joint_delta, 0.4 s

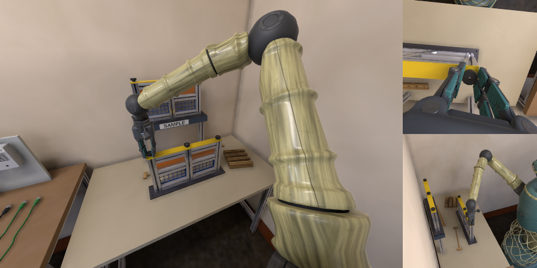R joints 141 24 40 106 134 62 68, 698 -97 283, 0 0 -100, 32 95 0, 28. Torso joints 555. Base. Head -31 30. Camera 128 -47 678, 74 -44 -50, -51 -86 0

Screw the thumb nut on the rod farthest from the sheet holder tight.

R560416399500617433909491 B500500500
